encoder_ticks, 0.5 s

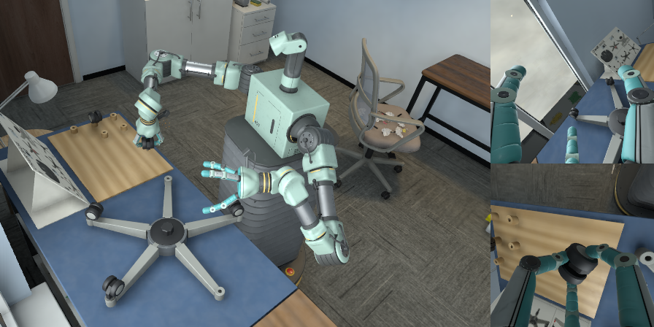R joints 93 39 -95 105 138 -135 38, 471 -266 136, -7 -34 -94, 21 91 -35, 35, tips 0 -14 145, 27 15 146, -28 16 146. L joints 25 54 7 144 -144 71 -84, 477 249 366, 88 -47 -8, -47 -88 -4, 142, tips 0 82 147, 71 -41 147, -71 -41 147. Torso joints 337. Base. Camera 884 951 1172, -45 -60 -66, -85 51 12
3110,2496,966,3243,3613,509,2482,35,0,-14,145,27,15,146,-28,16,146,2329,2660,2129,3690,415,2853,1087,142,0,82,147,71,-41,147,-71,-41,147,337,0,0,2048

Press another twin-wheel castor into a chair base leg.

3125,2273,920,3159,3665,600,2677,20,0,8,131,-8,-2,126,7,-1,126,2311,2654,2135,3692,412,2844,1081,142,0,82,147,71,-41,147,-71,-41,147,344,0,0,2048
